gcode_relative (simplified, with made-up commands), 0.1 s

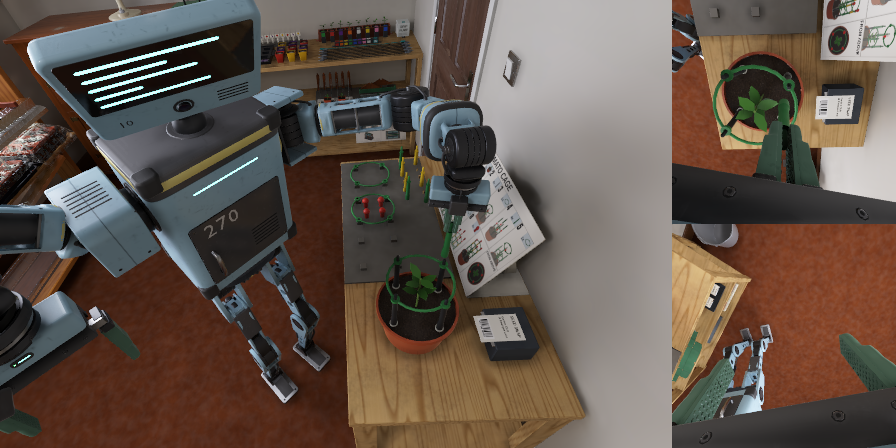R 375 -376 558, 3 0 -100, 0 -100 0, 110. L 508 282 394, -1 0 -100, 86 50 0, 6. Base. Camera 730 -242 973, -53 45 -72, 71 70 -9

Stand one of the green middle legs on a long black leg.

T2 G91 G1 X13.6 Y-16.9 Z-1.2 A0.0 B0.0 C0.0 S0.0
